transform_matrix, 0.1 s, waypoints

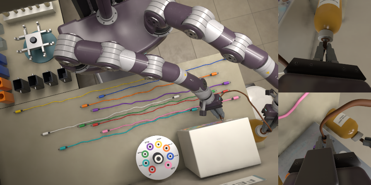R 535 319 108, 75 32 -58, 16 76 63, 14. L 662 436 240, 56 -32 -76, 49 87 0, 14. Base. Camera 438 -78 1343, -13 6 -99, 41 91 0
right matrix: -0.643 0.158 0.750 0.535 0.562 0.762 0.321 0.319 -0.520 0.628 -0.579 0.108; gripper: 0.014
left matrix: -0.665 0.494 0.560 0.662 0.377 0.869 -0.319 0.436 -0.644 -0.001 -0.765 0.240; gripper: 0.014
base: 0.000 0.000 0.000

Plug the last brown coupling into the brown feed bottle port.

right matrix: -0.639 0.157 0.753 0.553 0.565 0.761 0.320 0.318 -0.523 0.630 -0.575 0.108; gripper: 0.000
left matrix: -0.672 0.496 0.549 0.663 0.378 0.868 -0.322 0.433 -0.637 -0.009 -0.771 0.218; gripper: 0.000
base: 0.001 -0.001 0.000
